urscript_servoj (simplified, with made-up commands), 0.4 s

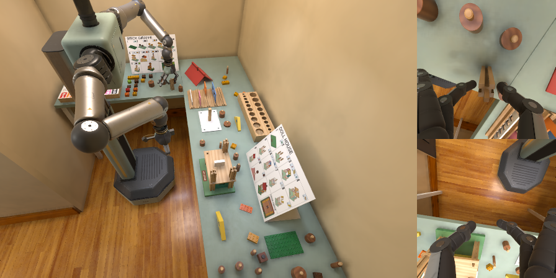R joints 99 86 -119 137 -76 -13 34, 299 -371 190, -1 0 -100, -26 97 0, 37, tips 0 -29 145, 23 102 129, 0 26 147, -23 101 131. L joints 86 74 -125 117 -54 -18 -31, 349 385 79, 1 0 -100, 94 35 1, 37, tips 0 29 145, 23 -101 131, 0 -26 147, -23 -101 130. Torso joints 843. Base. Camera 402 -1009 1035, 12 62 -78, 99 -16 2
right: servoj([1.7350, 1.5021, -2.0686, 2.3928, -1.3326, -0.2281, 0.6019])
right: rq_move(180)
right: set_thumb([0.000, -0.029, 0.145])
right: set_index([0.023, 0.102, 0.129])
right: set_middle([0.000, 0.026, 0.147])
right: set_ring([-0.023, 0.101, 0.131])
left: servoj([1.4996, 1.2838, -2.1845, 2.0453, -0.9432, -0.3194, -0.5452])
left: rq_move(180)
left: set_thumb([0.000, 0.029, 0.145])
left: set_index([0.023, -0.101, 0.131])
left: set_middle([0.000, -0.026, 0.147])
left: set_ring([-0.023, -0.101, 0.130])
set_torso([0.843])
set_base([0.000, 0.000, 0.0000])

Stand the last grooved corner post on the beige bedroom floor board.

right: set_thumb([0.000, -0.028, 0.145])
right: set_index([0.023, 0.103, 0.130])
right: set_ring([-0.023, 0.103, 0.128])
left: servoj([1.4983, 1.2962, -2.1856, 2.0453, -0.9395, -0.3198, -0.5587])
left: rq_move(205)
left: set_thumb([0.000, 0.022, 0.145])
left: set_index([0.023, -0.103, 0.130])
left: set_middle([0.000, -0.020, 0.147])
left: set_ring([-0.023, -0.103, 0.129])
set_base([0.000, 0.000, 0.0001])
